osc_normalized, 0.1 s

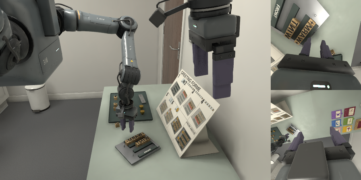R 512 -358 533, 15 -1 -99, -1 -100 1, 94. L 342 108 69, 1 0 -100, -89 46 0, 34. Base. Camera 348 -714 697, 4 89 -45, 100 -6 -2

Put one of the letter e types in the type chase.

[0.000, 0.000, 0.000, 0.000, 0.000, 0.000, -1.00, -0.066, 0.130, -0.004, -0.001, -0.001, 0.243, 0.28, 0.000, 0.000, 0.000]
